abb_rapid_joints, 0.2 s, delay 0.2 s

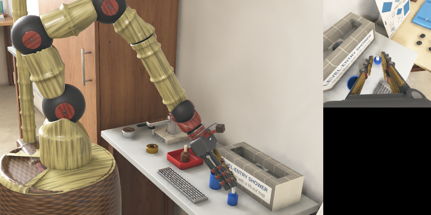R joints 17 -20 77 93 -101 23 -48, 494 -255 85, 38 -52 -77, -81 -59 0, 27. Torso joints 231. Base. Camera -379 -1190 810, 50 79 -36, 85 -53 3
MoveAbsJ [17.3,-20.2,77.3,93.5,-101.3,23.0,-48.4], vmax, fine, tool0;
g_MoveTo 27.1;
Set_torso [231.0];
Set_base [0.0,0.0,0.0];

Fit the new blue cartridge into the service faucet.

MoveAbsJ [18.3,-19.3,80.3,89.8,-103.9,22.9,-46.6], vmax, fine, tool0;
g_MoveTo 0.5;
Set_base [0.0,-0.2,0.0];
